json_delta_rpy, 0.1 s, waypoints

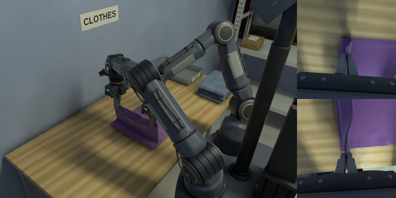R 363 54 129, 0 1 -100, -4 -100 -1, 4. L 578 45 130, 0 1 -100, -4 -100 -1, 4. Base. Camera -135 801 842, 48 -68 -55, -80 -59 3

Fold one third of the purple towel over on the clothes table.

{"right": {"position": {"x": 2.0, "y": 42.1, "z": 19.9}, "rotation": {"roll": -0.3, "pitch": 0.1, "yaw": 0.0}, "grip": 0.06}, "left": {"position": {"x": 1.9, "y": 43.0, "z": 19.9}, "rotation": {"roll": -0.4, "pitch": 0.3, "yaw": 0.0}, "grip": 0.05}, "base": {"forward": 0.0, "left": 0.7, "turn_left": 0.0}}
